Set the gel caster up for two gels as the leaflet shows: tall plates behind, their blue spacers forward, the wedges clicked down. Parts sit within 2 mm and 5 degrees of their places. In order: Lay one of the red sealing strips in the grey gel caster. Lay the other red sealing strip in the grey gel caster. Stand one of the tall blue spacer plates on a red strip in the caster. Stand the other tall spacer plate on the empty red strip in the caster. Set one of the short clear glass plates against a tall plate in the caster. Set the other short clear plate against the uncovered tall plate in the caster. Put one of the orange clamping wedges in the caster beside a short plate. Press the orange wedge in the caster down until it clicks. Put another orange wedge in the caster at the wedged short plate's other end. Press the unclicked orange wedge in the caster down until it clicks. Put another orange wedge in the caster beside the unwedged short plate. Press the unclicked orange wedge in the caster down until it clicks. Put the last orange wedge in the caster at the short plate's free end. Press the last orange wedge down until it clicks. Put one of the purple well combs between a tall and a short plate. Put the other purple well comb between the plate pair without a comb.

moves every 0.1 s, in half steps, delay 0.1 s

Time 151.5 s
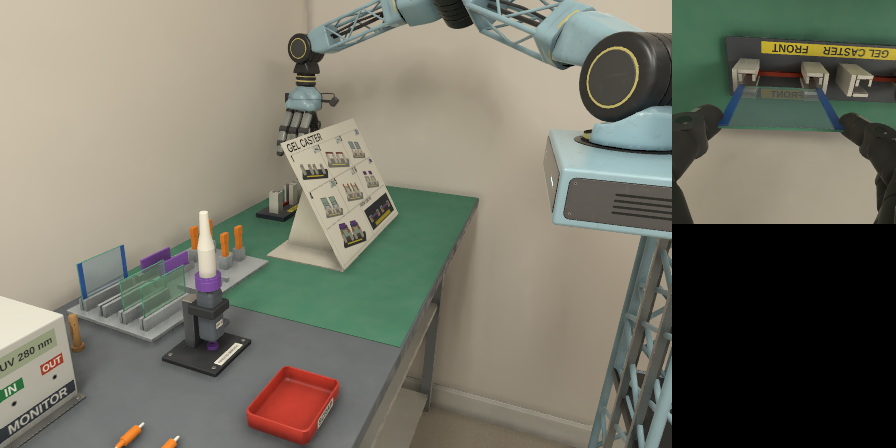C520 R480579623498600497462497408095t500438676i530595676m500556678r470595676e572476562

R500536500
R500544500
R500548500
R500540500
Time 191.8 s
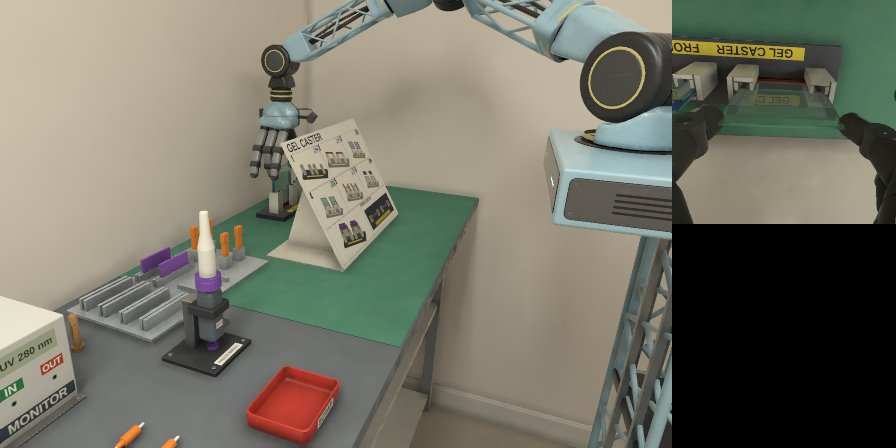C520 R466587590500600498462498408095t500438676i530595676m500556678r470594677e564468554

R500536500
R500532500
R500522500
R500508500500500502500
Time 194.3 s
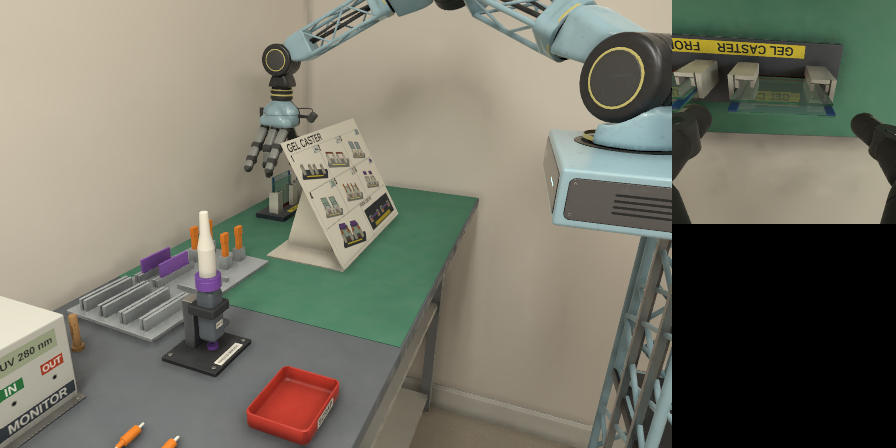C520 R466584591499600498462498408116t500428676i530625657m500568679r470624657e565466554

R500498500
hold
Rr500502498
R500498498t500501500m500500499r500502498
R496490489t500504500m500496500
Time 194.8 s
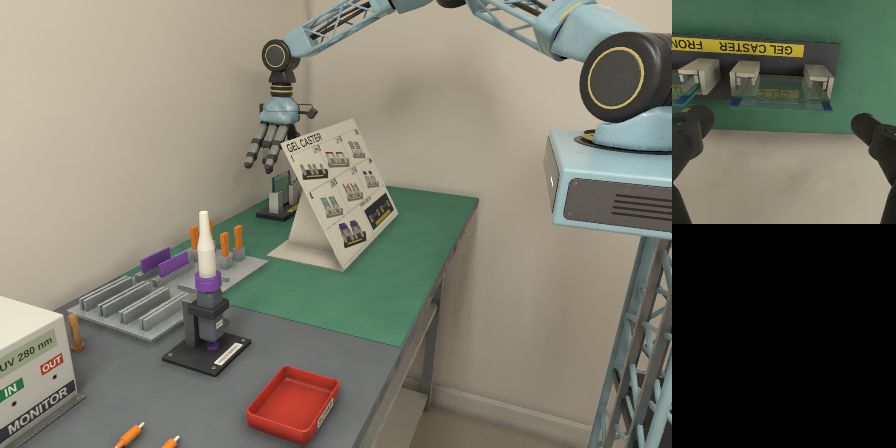C520 R466582591499600498462498408114t500430676i530625657m500568678r470623659e565465554

R489480475t500508500m500493500
R478484445500502500500t500511500m500490500
R467496417t500510500m500489500
R457506398502502500500t500507500m500489500
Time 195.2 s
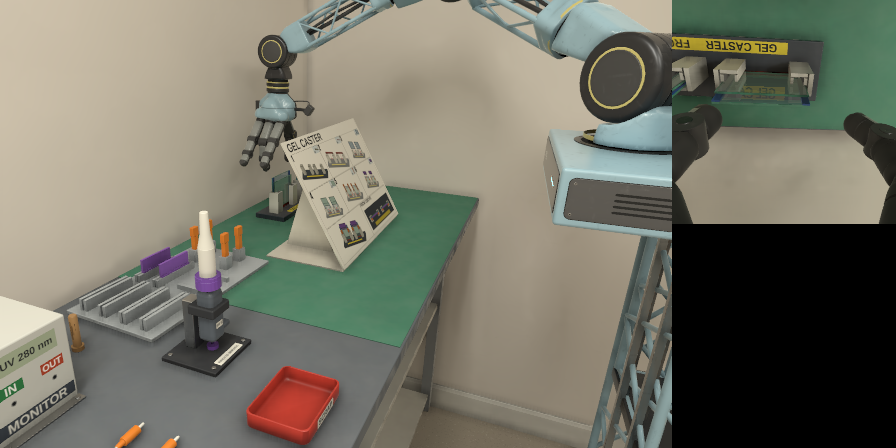C520 R462580581499600498461498408095t500439676i530624657m500558678r470622659e563461550

R455508394502502500500t500505500m500489500e465480466
R457506394500504502500t500505500m500488500e466484468
R458508394t500507500m500488500e463486466
R456506394500502502500t500508500m500488500e461488462
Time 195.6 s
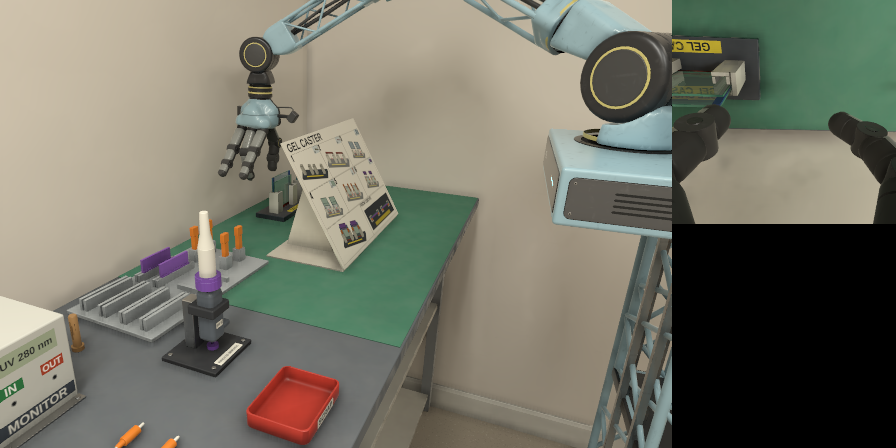C520 R454582560498600499459498409076t500445676i530624657m500544678r470622659e556457543

R454506392502502500500t500509500m500488500
R458506394t500510500m500488500
R460506393500502502500t500511500m500488500
R466506392500502502500t500512500m500488500
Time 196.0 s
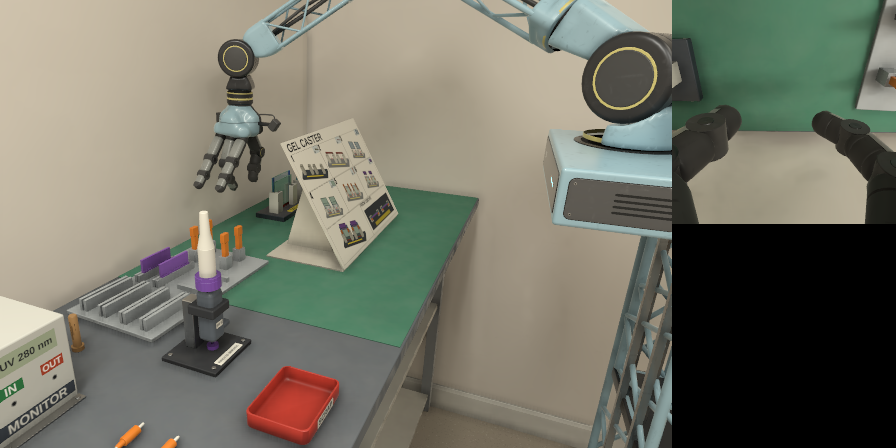C520 R445583538498600500458499409052t500455676i530624657m500530678r470622659e547455534

R474508389500502502500t500512500m500494500e466488457
R482508387500502502500t500512500m500495500e470486457
R491508386500504502500t500512500e473482454
R504506387t500501499m500496499
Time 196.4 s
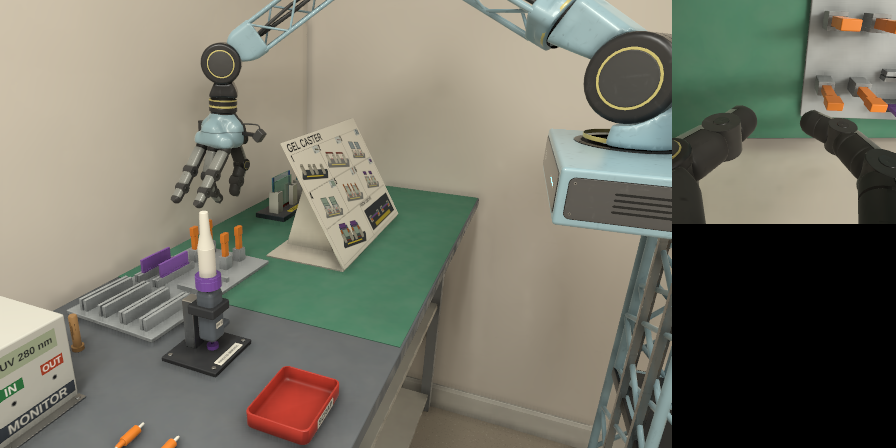C520 R441585516497600501456500410031t500469676i530624657m500523678r470622659e540452524

R514506388500502500500t500503499i500498501m500492498r500500499
R527506393500502500500t500503500i500500499m500500499r500503498
R534508405500504502500i500501499m500502500
R528516432t500504500m500504501
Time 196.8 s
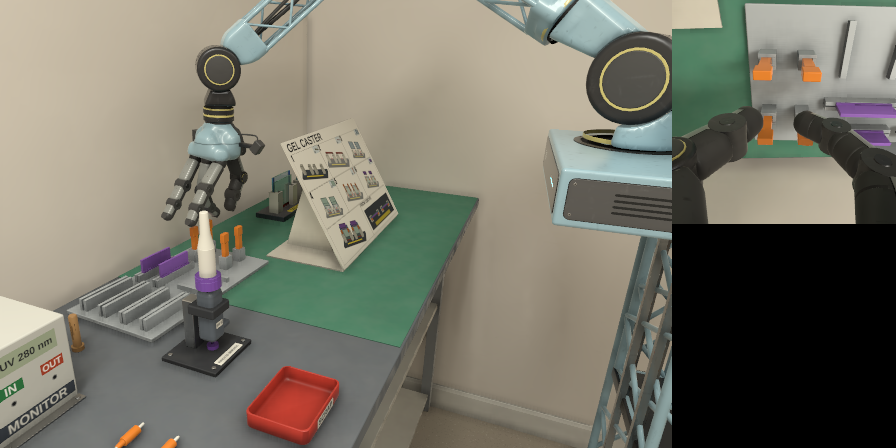C520 R446586494496600502454500411025t500472676i530624657m500520677r470622659e537445514

R518522462t500500499m500500501
R508520488t500502499i500497503m500494499r500498502
Rt500502500i500499500m500501500r500501500
Ri500499501m500497499r500499501
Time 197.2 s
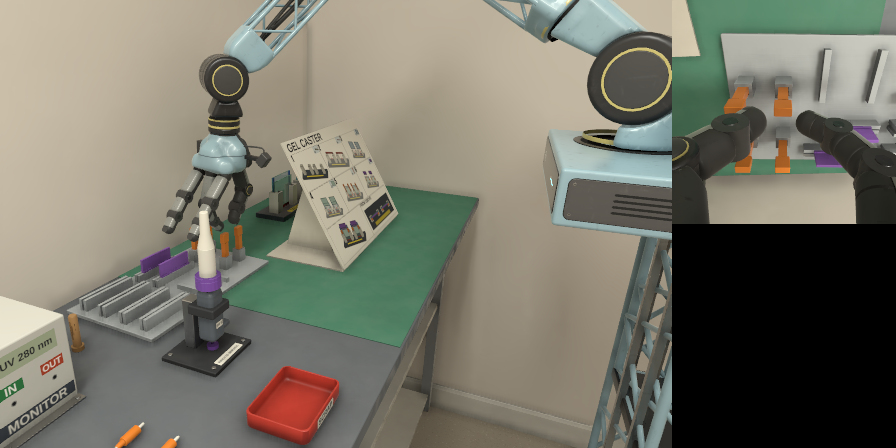C520 R448590489496600502454500411021t500474675i530623658m500519677r470624658e536445512

Rt500499501i500501499m500503501r500501499
R498500500t500499500
R498508500t500501501r500503497
R498522498t500502500
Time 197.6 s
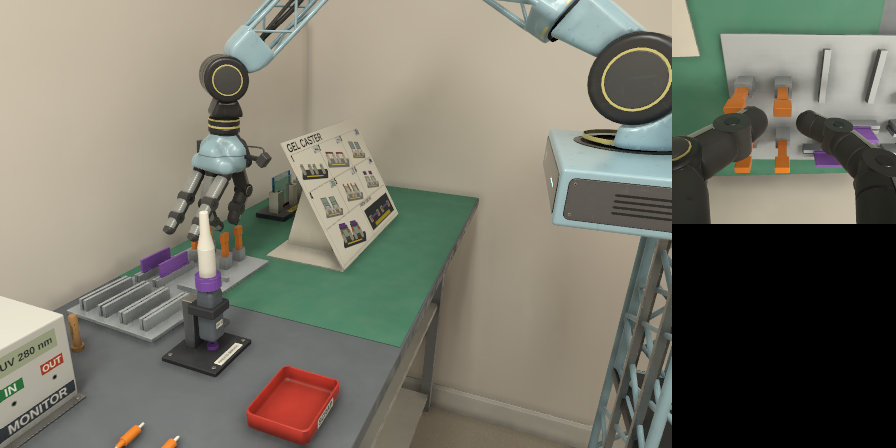C520 R448590489496600502454500411023t500474676i530624657m500521678r470622659e536445512

R498534500m500501500
R498536500t500501500r500504496e485524505
R500526502e489520506
R502514502
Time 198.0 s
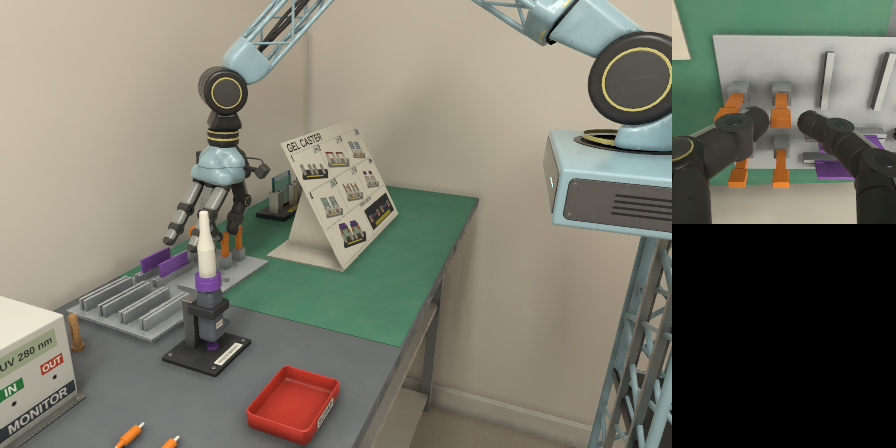C520 R447596489496600502454500411023t500476676i530624657m500522678r470622659e533448512

hold
hold
hold
R500500500t500502500m500498500r500503497
Rt500505500m500495500
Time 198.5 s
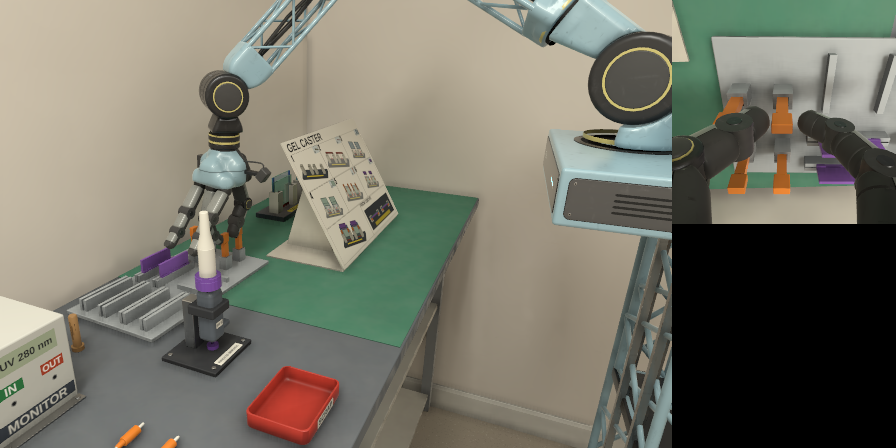C520 R448597490496600502454500411022t500476676i530624657m500522678r470622659e533450513

Rm500495500
Rt500505500m500495500r500503497
Rt500501500m500499500
Rt500503499i500499501m500495498r500503498
Rt500505498i500494505m500490496r500499500
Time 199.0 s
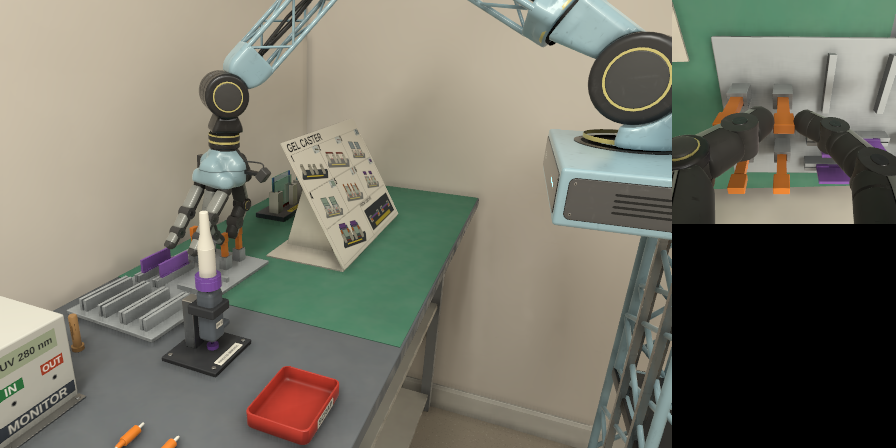C520 R448597489496600502454500411015t500480676i530624657m500518679r470621660e533450513

Rt500507497i500493506m500487495r500495504
R500498500t500507497i500492506r500492506
R500488500t500508497i500492506r500492506
R500472500i500492506r500492506
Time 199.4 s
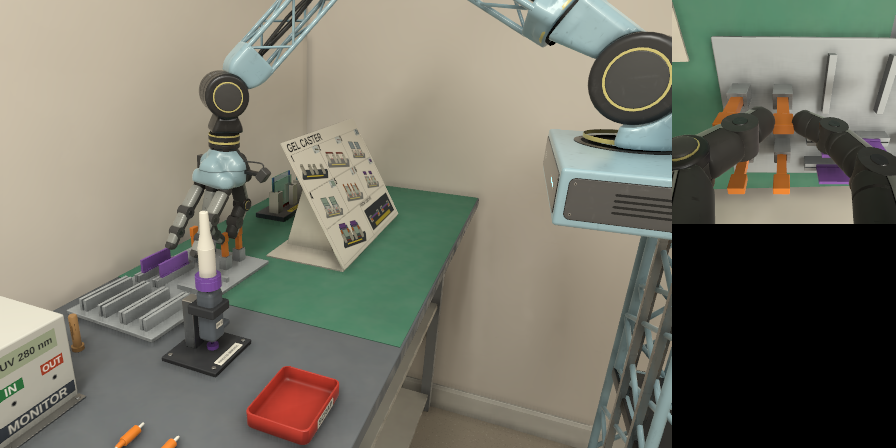C520 R448597489496600502454500411013t500480676i530616664m500517678r470616664e533449512

R500450502i500492505r500492505
R497432507500500498500i500492505r500492505
R485422531i500492505r500492505
R474426558i500492505r500492505
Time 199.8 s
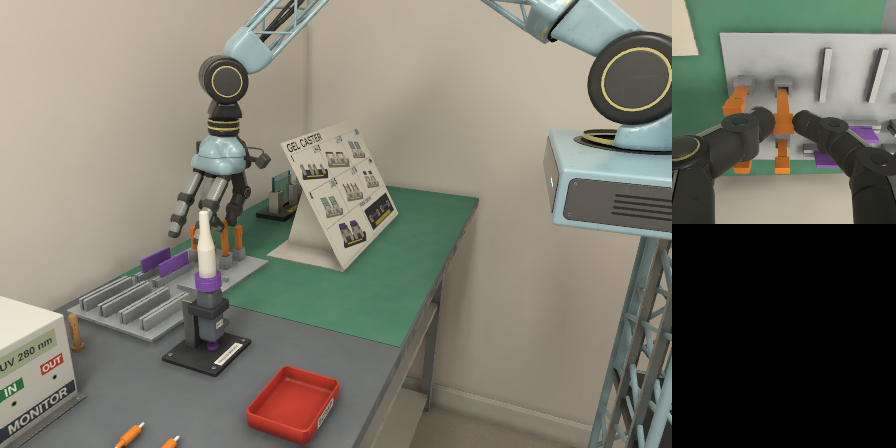C520 R447588490496600502454500411013t500480676i530608669m500517678r470607670e536445512

R467446585500498500500i500492505r500492504
R469468601e514522544
R483482611500498500500e519524549
R498484612i500499500r500496501e525518550
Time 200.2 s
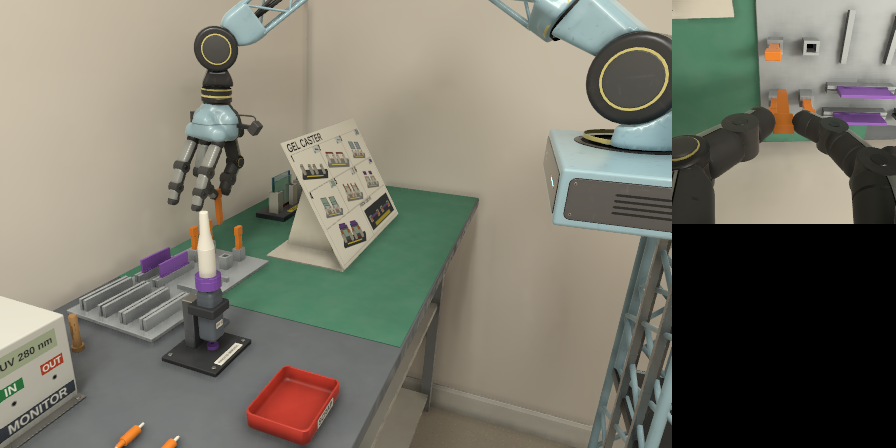C520 R441576507497600501455500411013t500480676i530599675m500517678r470598675e542446521

R516482613
R526480611500498500500
R534482610i500498500
R540482607
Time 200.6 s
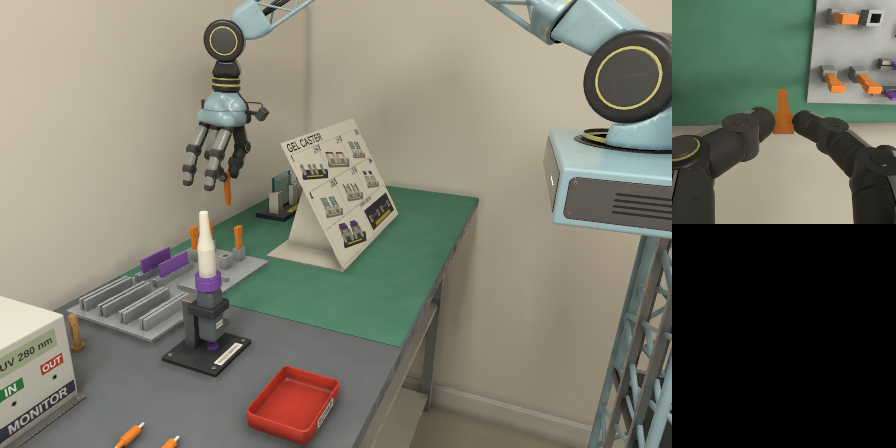C520 R444572530497600501456499410013t500480676i530598675m500517678r470594676e549447530

R544482606i500497501e548500542
R547482603e550500542
R549484603500498500500e550502540
R549482603e547502536
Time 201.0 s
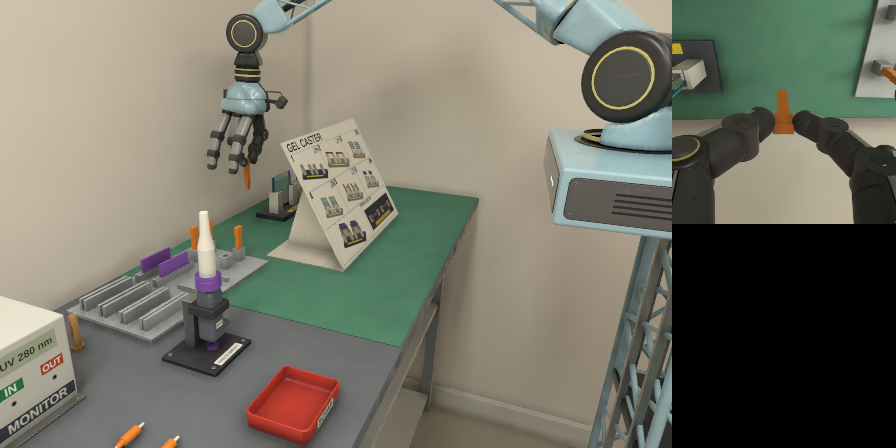C520 R453569551496600501456499410013t500480676i530595676m500517678r470594676e559447538

R547484603e545506535
R547486601e541508533
R540504584
R530520566
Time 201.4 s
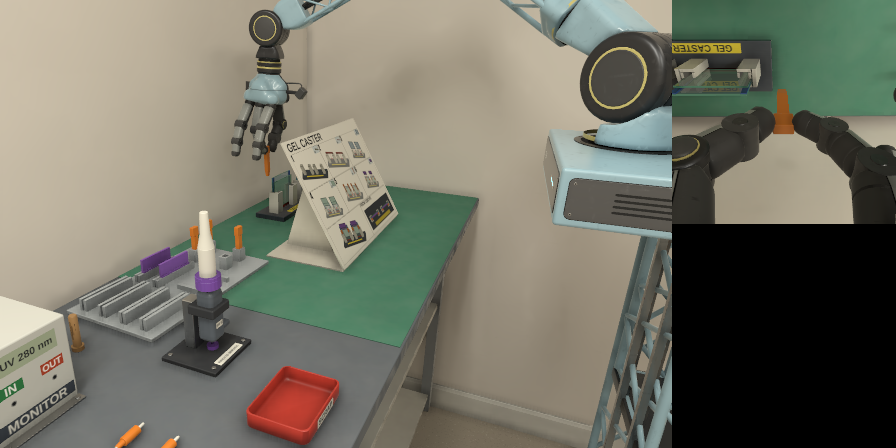C520 R462566572496600501457499410013t500480676i530595676m500517678r470594676e567449545

R519540539
R510548521502498500500
R503548508
R500542502
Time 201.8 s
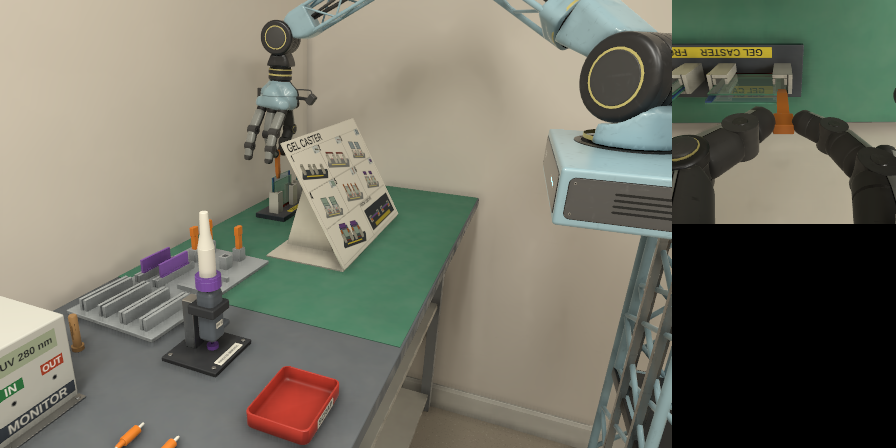C520 R466574579496600501457499410013t500480676i530594676m500517678r470594676e567454548

R500524500
R500510498
hold
hold
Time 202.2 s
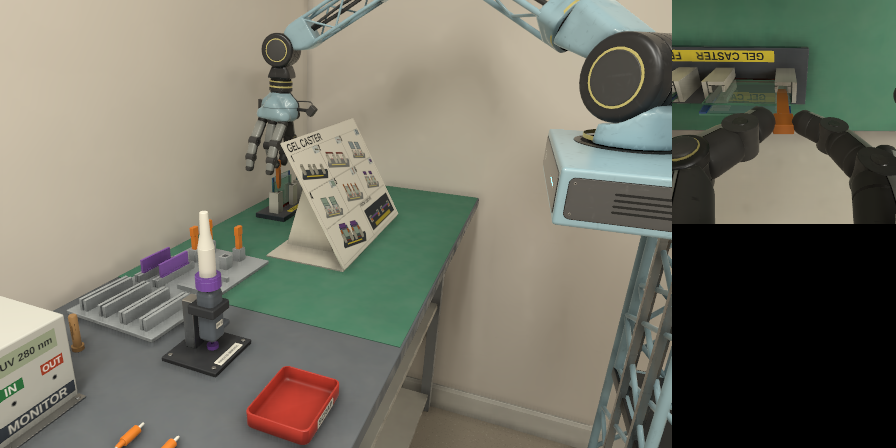C520 R466578579496600501457499409013t500480676i530594676m500517678r470594676e567455549

hold
R501504504496500501500
R501510506492500503500
R499518506
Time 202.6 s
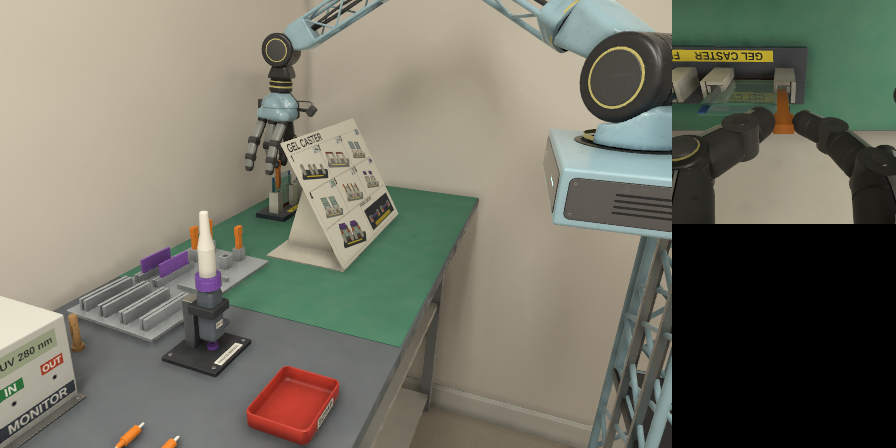C520 R466579580496600499457497410013t500480676i530595676m500517678r470594676e567457550

R498524502
R498534498
R500544498
R502548502
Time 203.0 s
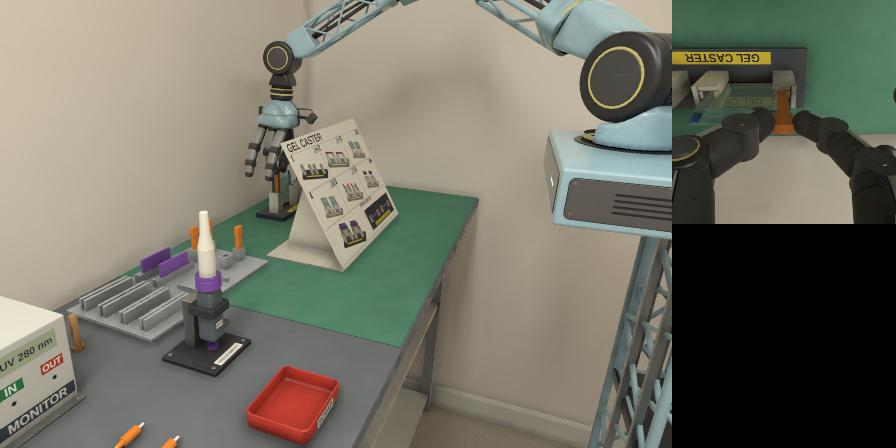C520 R466586580495600498458496410013t500480676i530594676m500517678r470594676e566461552

R502546500e494530513
R500538498e496526511
R500530500
hold
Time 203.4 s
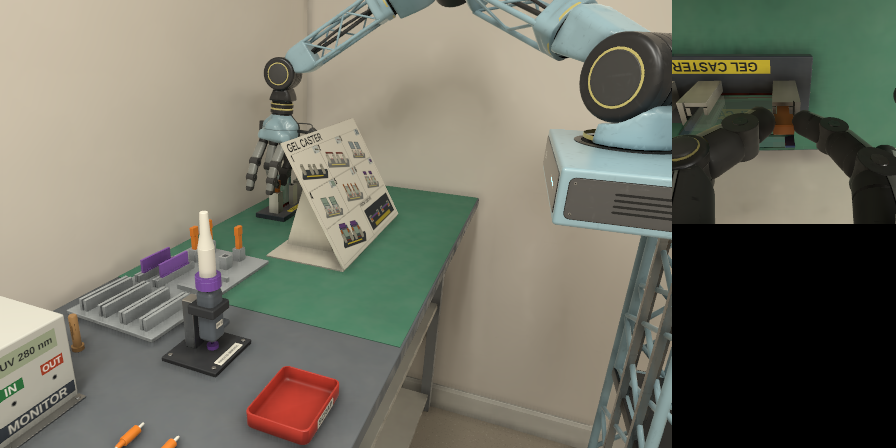C520 R466594580495600498457496410013t500480676i530594676m500517678r470594676e565465553

hold
R500500500
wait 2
Rt500504499m500494498
Rt500501500m500499500
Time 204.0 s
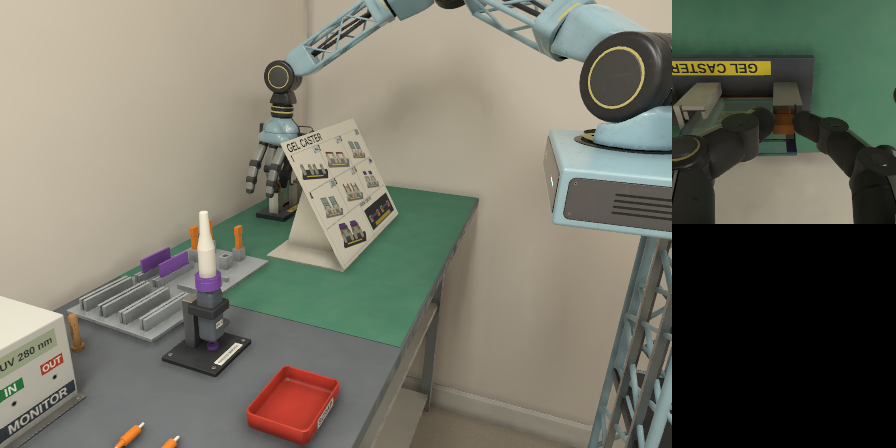C520 R466595580495600498457496410013t500481676i530594676m500517678r470594676e565466553

Rt500499500m500501500
hold
Rt500499500m500501500
Rt500498500i500502499r500502499
Rt500496500m500503500
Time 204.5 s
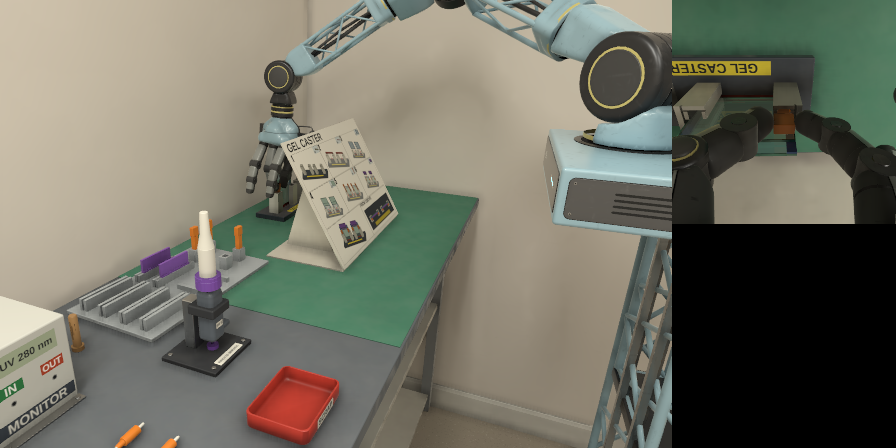C520 R466595580495600498457496410017t500479676i530595676m500519678r470594676e565466553

Rm500503499
hold
Rt500499500m500501500
R502490500
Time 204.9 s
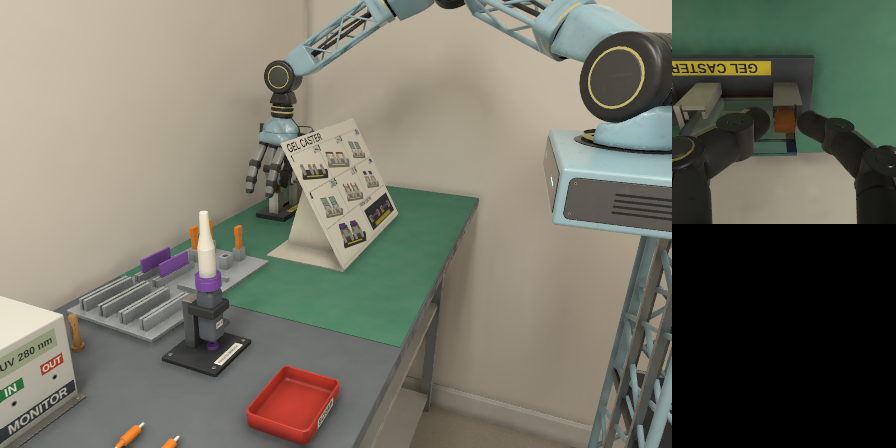C520 R466595580495600498457496410023t500476676i530596675m500522678r470596675e565466553

R504476497
R507470507502500500500i500506497r500506498
R513478526508500501500i500517491r500514493
R512498534509502503500i500520488r500517490
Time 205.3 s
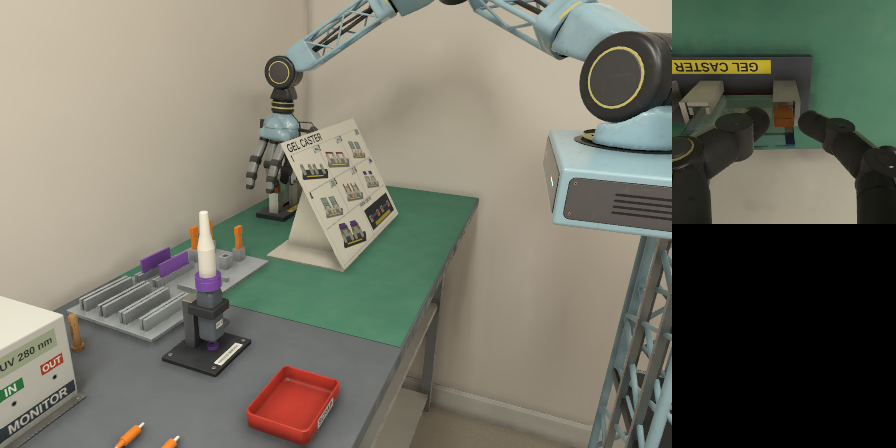C520 R467590581495600499458497410023t500476676i530599674m500522678r470599674e566462553

R508518521i500519488r500516490
R503530506502500500500i500513490r500514490
R500536502r500511492
R501538504m500502502
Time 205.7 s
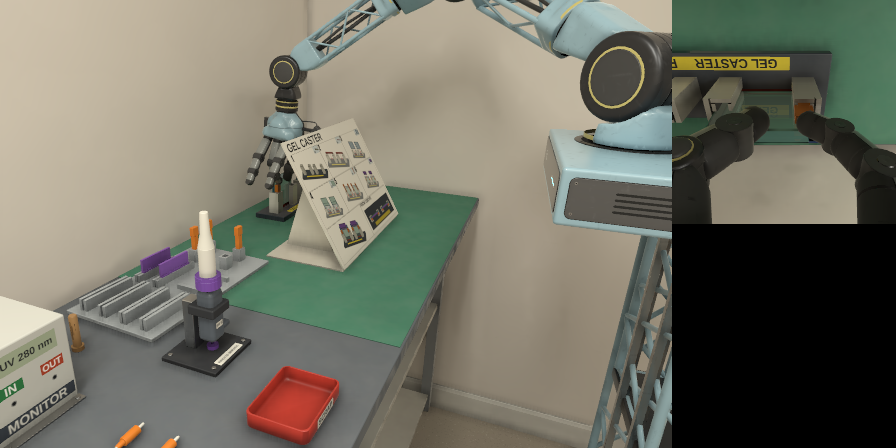C520 R468591584493600502457499410021t500476676i530620661m500520676r470617663e566462553

R503536506m500504504
R506532509m500505506
Rm500506507
Rm500507507
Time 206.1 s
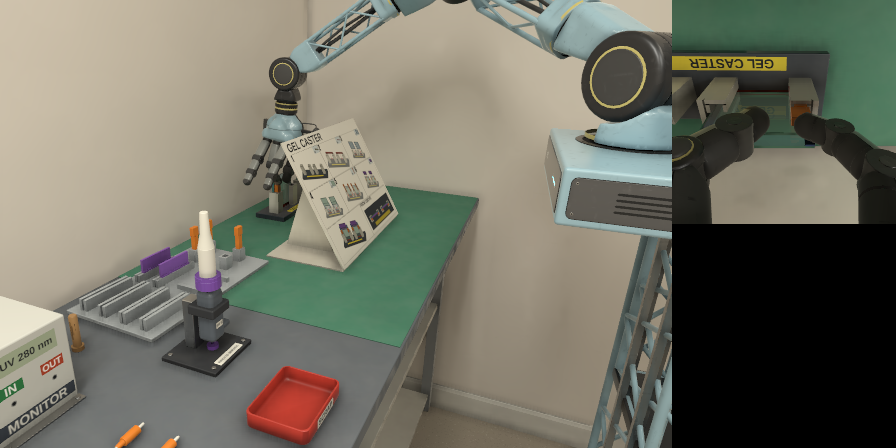C520 R467592584493600501457498410020t500476676i530623658m500519674r470623658e566463553

R505530507m500507508
R505516507m500508508
R503496504
R496468489m500508506
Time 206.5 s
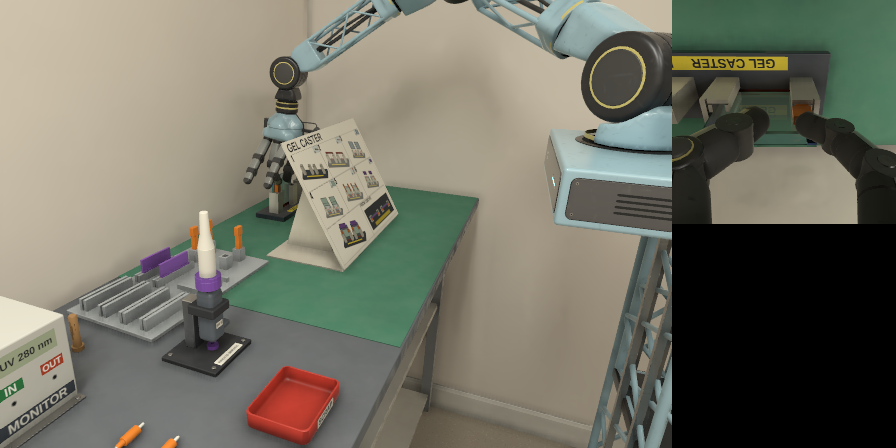C520 R468591585493600501457498410022t500476676i530623658m500521678r470623658e567462553

R485442464
R471442432i500501499m500500499r500500499e488454468
R463466409502502500500m500496496r500501499e474466466
R455496398500502498500m500495496
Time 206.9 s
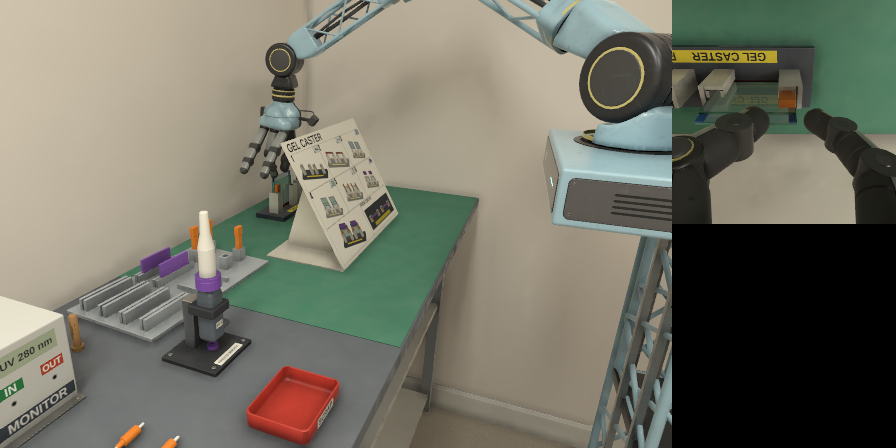C520 R465583578494600502457500410028t500476676i530623658m500527682r470623659e566456549

R455502394i500501499
R454502394
R454502394500502500500
R453504397e456496461
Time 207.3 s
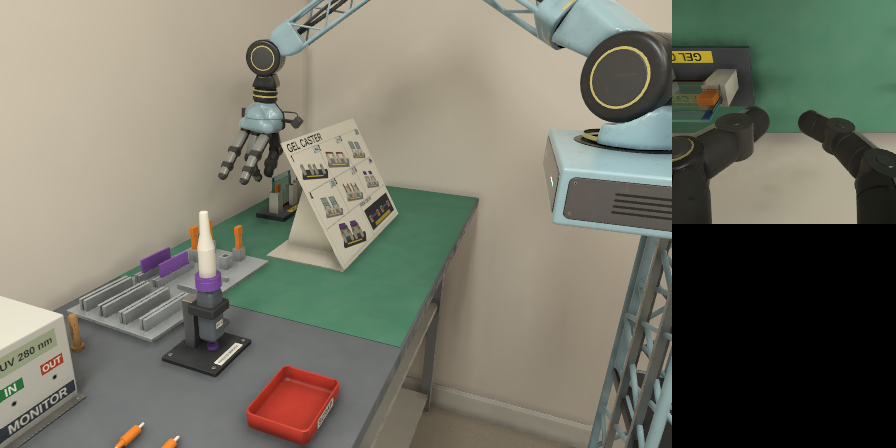C520 R455582555495600503456500410023t500476676i530624657m500522678r470624657e555451539

R455504394
R455504396
R453502399498500500500
R453504399
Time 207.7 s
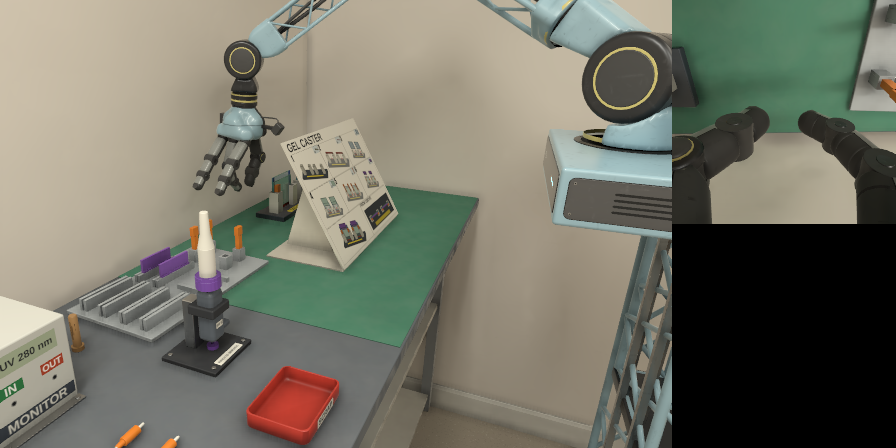C520 R446583534495600503455500411023t500476676i530624657m500522678r470624657e546451530

R453504399500502498500
R453504397e451510452
R451504397500502500500
R454508403
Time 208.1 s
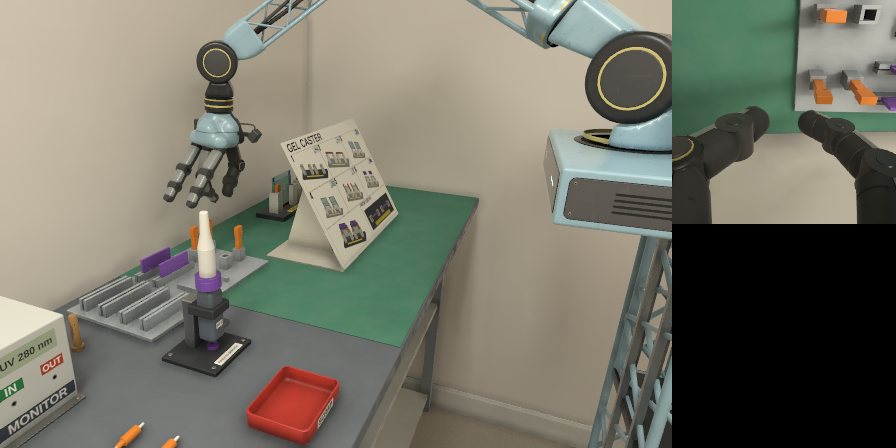C520 R437584513496600503454500411023t500476676i530624657m500522678r470624657e536453520

R458512414
R473522438498500500500
R486530468
R497524494
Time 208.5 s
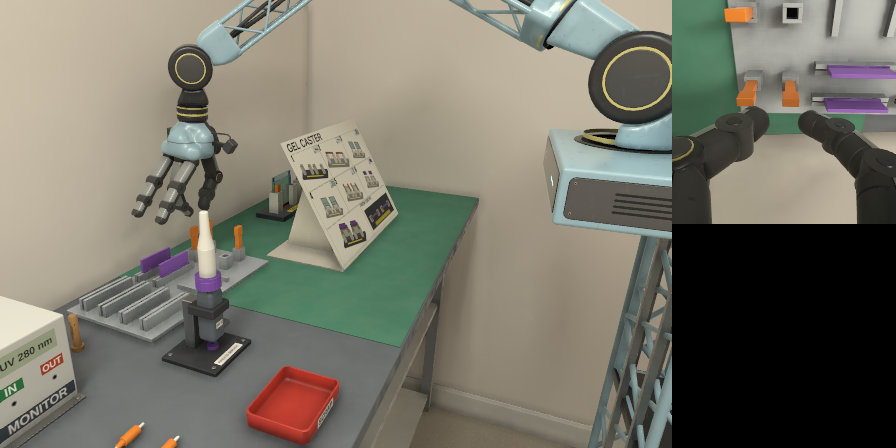C520 R430587498496600502454500411023t500476676i530624657m500522678r470624657e529456513

R500510500
hold
hold
hold
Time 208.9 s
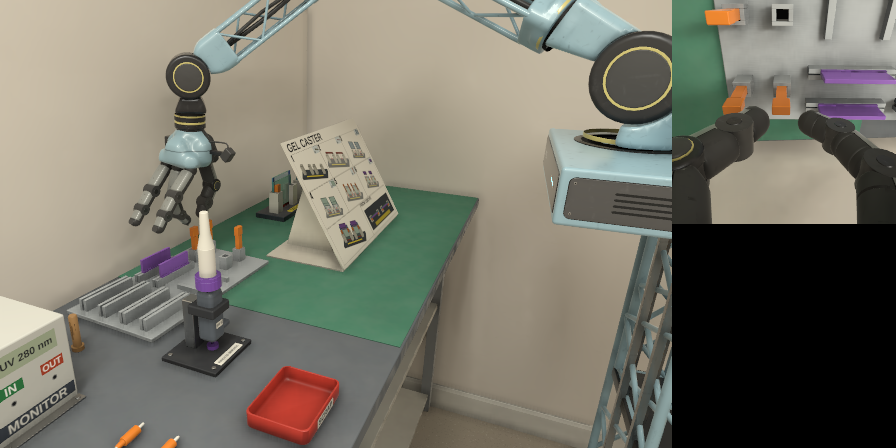C520 R430589498496600502454500411023t500476676i530624657m500522678r470624657e529457513

hold
R502514500502500500500
R502530500
R502540500502500498500
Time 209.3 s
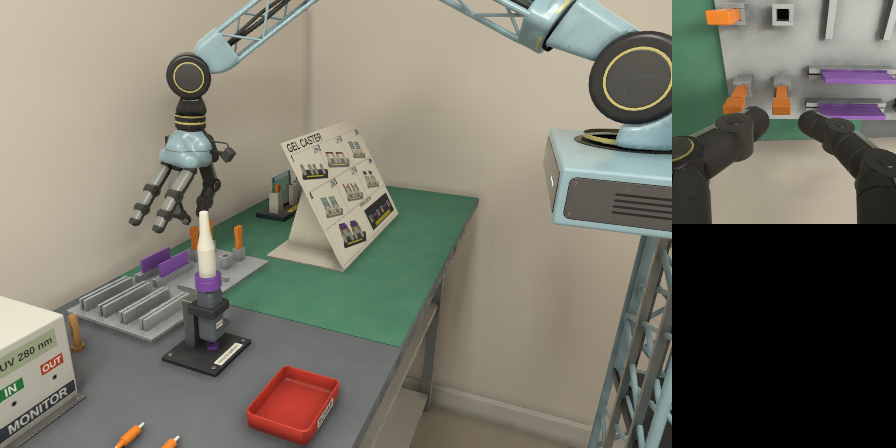C520 R430591498496600502454500411023t500476676i530624657m500522678r470624657e528458513

R500534502
R500522500
R500508500
hold
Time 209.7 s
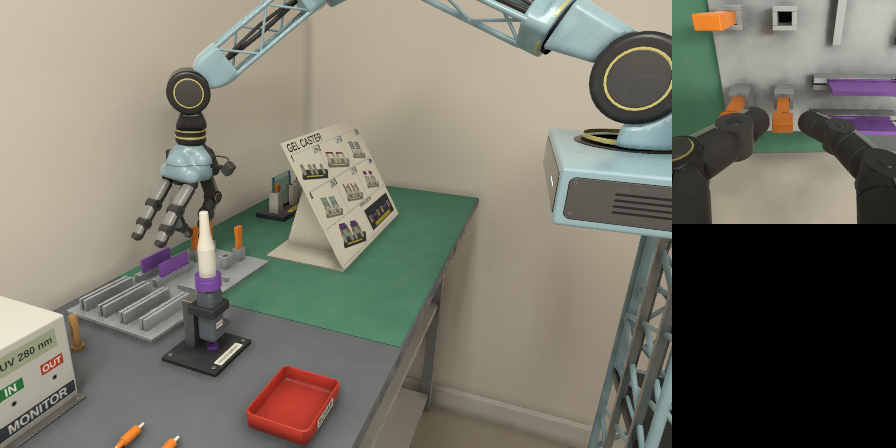C520 R430597498497600503454501411023t500476676i530624657m500522678r470624657e526461513

hold
Rt500504500m500496500
Rt500505500m500495500
Rt500505500m500495500
Rt500505500m500494500
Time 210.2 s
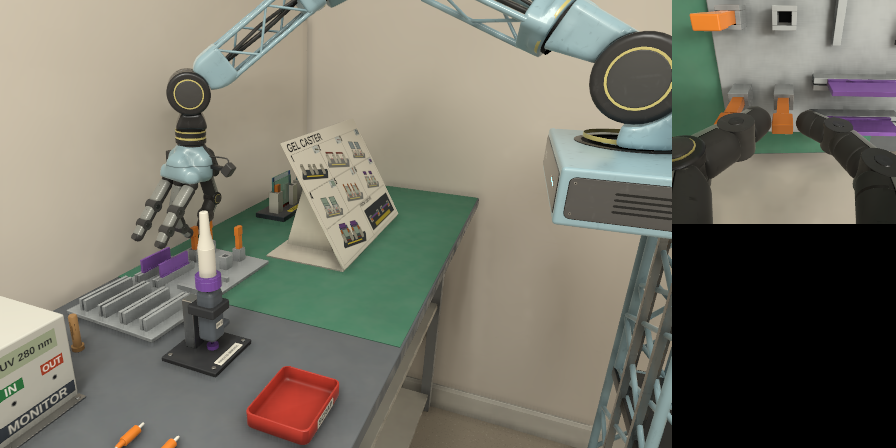C520 R430597498497600503454501411018t500478676i530624657m500519678r470624657e526461513

Rt500501500m500497499
Rt500504498i500497503m500493497r500497502
Rt500506497i500493506m500489495r500493506
Rt500507497i500493506m500488495r500493506
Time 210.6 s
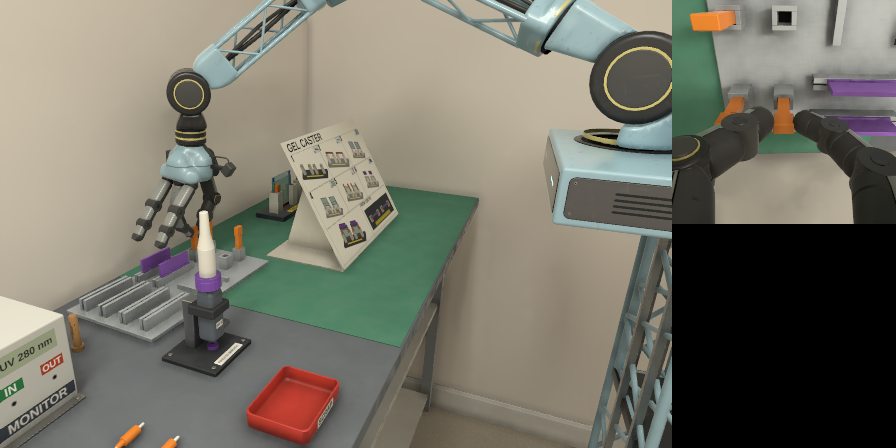C520 R430597498497600503454501411014t500480676i530622659m500517678r470621660e526461513

R502492500t500508497i500492506r500492506
R502480500i500492506m500488496r500492506e509492506
R500460500i500492506r500492506
R500438500i500492505r500492505
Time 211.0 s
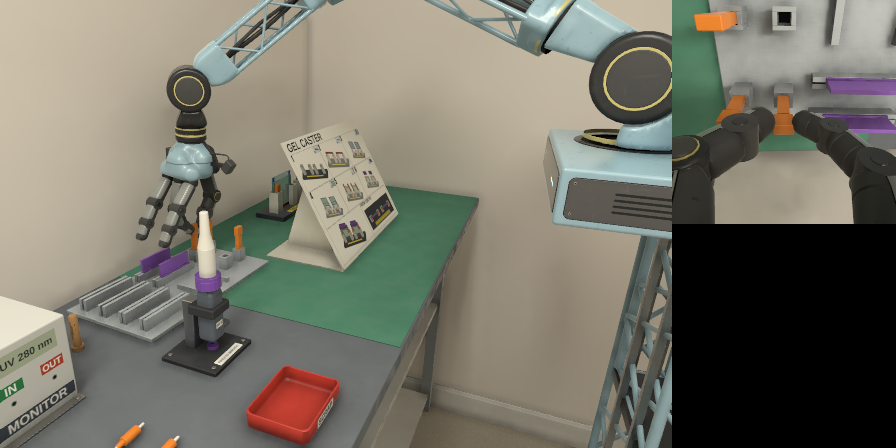C520 R430593498497600503454501411013t500480676i530613667m500517678r470612667e527459513

R500414502i500492505r500492505
R503396506i500492505r500492505
R511404526i500492505r500492505
R525436560i500492504
